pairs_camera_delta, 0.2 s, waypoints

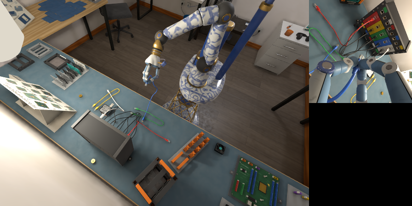R -43 -130 834, -32 93 16, -93 -28 -26, 5, tips 0 -13 146, 4 2 142, -10 9 146. Base. Camera 953, 7 -52 -85

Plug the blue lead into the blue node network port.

position x=-23 y=-51 z=-74 rotation rx=-0.1 ry=+0.2 rz=+0.4 grip=-5 thumb thumb_x=+0 thumb_y=+11 thumb_z=-6 index index_x=-6 index_y=-4 index_z=-4 middle middle_x=+13 middle_y=-11 middle_z=-9 | base forward=+0 left=-1 turn_left=+0.0
